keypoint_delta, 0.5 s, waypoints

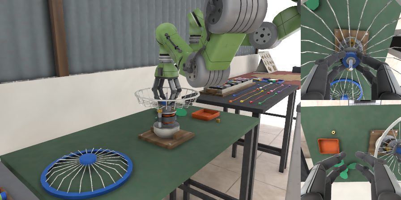R 204 145 1072, 0 100 0, -66 0 -75, 21, tips 18 -18 147, 18 19 147, -18 19 147, -18 -19 147. L 62 219 913, 0 100 1, 78 0 -63, 25, tips 18 21 146, 18 -20 147, -18 -20 147, -18 21 146. Base. Camera 1143, 0 23 97, 100 1 0

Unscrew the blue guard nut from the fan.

R500500499502500504497500497t500500500i500500500m500500500r500500500 L500500499516499485482499514t500509500i500486499m500488499r500509500 B500500500
